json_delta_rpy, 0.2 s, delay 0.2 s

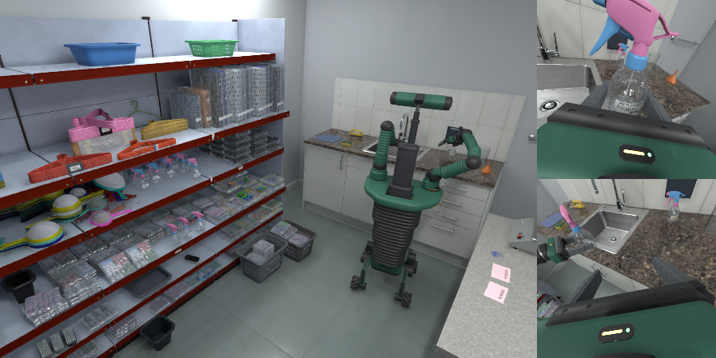R 391 -246 1180, 71 39 -59, 47 -88 -1, 110. L 531 9 1091, 75 -61 -25, -63 -78 0, 69. Base. Camera -2485 -161 2021, 80 43 -42, 47 -88 0

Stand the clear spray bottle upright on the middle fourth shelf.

{"left": {"grip": 0.58}, "base": {"forward": -41.8, "left": 44.6, "turn_left": 4.8}}
